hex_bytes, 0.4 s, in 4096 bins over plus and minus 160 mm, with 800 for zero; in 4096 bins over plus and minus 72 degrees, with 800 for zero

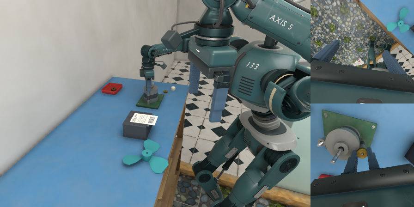R -32 529 1101, 0 100 0, 19 0 -98, 24. L 103 220 403, 0 100 0, -19 0 98, 110. Base. Camera 635, 1 49 87, 100 -1 0

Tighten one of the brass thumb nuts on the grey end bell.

805804802802802DB2FF2800800800800800800000800800800
